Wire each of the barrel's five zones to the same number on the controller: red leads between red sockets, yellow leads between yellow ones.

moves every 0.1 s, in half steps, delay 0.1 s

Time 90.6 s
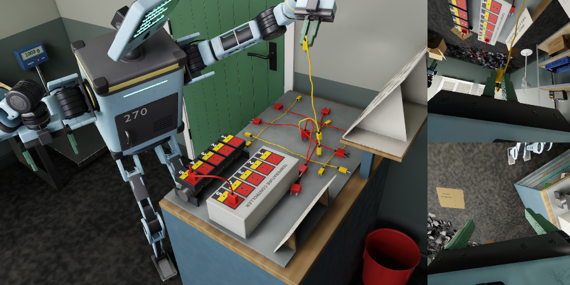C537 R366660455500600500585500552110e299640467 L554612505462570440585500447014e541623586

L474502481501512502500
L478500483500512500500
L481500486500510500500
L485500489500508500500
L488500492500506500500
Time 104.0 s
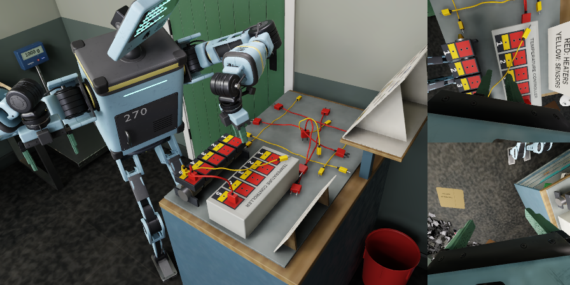C537 R366660455500600500585500552110e299640467 L509683492524596511541500409030e530623553

L600516494516518452500e484494478
L593514495515518454500e488498483
L582520498513516460500e493508483
L566524498507512466500e496512485
L545532498505508476500e499516487
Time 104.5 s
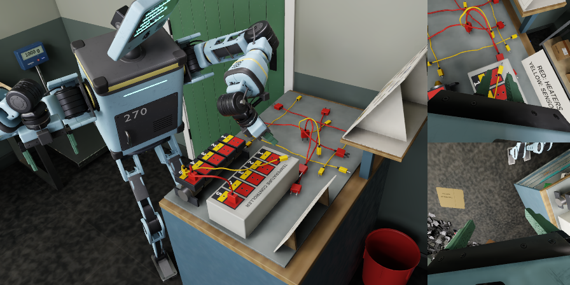C537 R366660455500600500585500552110e299640467 L531687491559579517528501404030e528622550

L523534497503506486500e499516487
L508536499e500518489
L502530499e501516493
L500514500
hold
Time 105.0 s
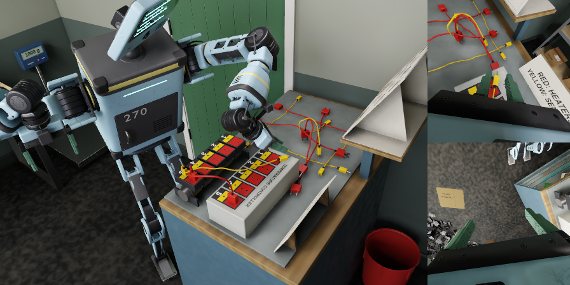C537 R366660455500600500585500552110e299640467 L538696491569571517523500403030e528627547

hold
hold
hold
L500516500
L501532502
L501538502
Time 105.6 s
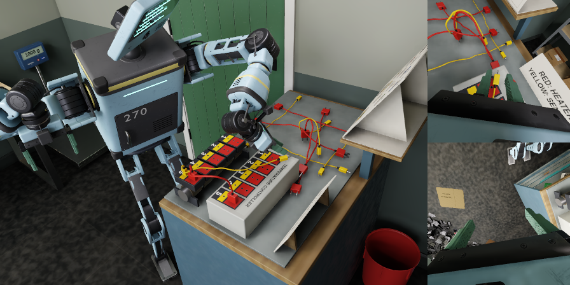C537 R366660455500600500585500552110e299640467 L538699491569571517523500403030e528628547

L502534499
L500528500
L500520500
L500510500
hold
